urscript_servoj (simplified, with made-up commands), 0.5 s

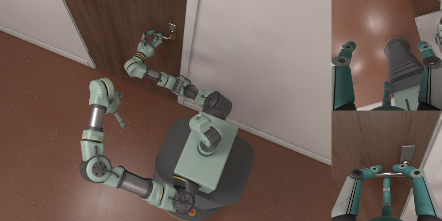R joints 34 22 -13 91 60 139 -53, 491 -533 1032, -8 -99 -8, -86 11 -50, 30, tips 0 -21 147, 21 12 146, -21 12 146. L joints 123 10 -93 83 -99 119 -56, 453 -8 1211, 0 0 -100, 0 -100 0, 142, tips 0 82 147, 71 -41 147, -71 -41 147. Torso joints 381. Camera 66 294 2475, 13 -30 -95, -92 -40 0
right: servoj([0.5959, 0.3783, -0.2213, 1.5889, 1.0458, 2.4299, -0.9221])
right: rq_move(201)
right: set_thumb([0.000, -0.021, 0.147])
right: set_index([0.021, 0.012, 0.146])
right: set_middle([-0.021, 0.012, 0.146])
left: servoj([2.1419, 0.1738, -1.6189, 1.4513, -1.7246, 2.0790, -0.9771])
left: rq_move(0)
left: set_thumb([0.000, 0.082, 0.147])
left: set_index([0.071, -0.041, 0.147])
left: set_middle([-0.071, -0.041, 0.147])
set_torso([0.381])

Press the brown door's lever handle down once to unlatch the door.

right: servoj([0.5965, 0.5030, -0.2601, 1.5663, 1.1869, 2.4420, -0.8632])
right: rq_move(255)
right: set_thumb([0.000, -0.008, 0.140])
right: set_index([0.005, 0.003, 0.138])
right: set_middle([-0.005, 0.003, 0.138])
left: servoj([2.1416, 0.1755, -1.6191, 1.4520, -1.7246, 2.0789, -0.9780])
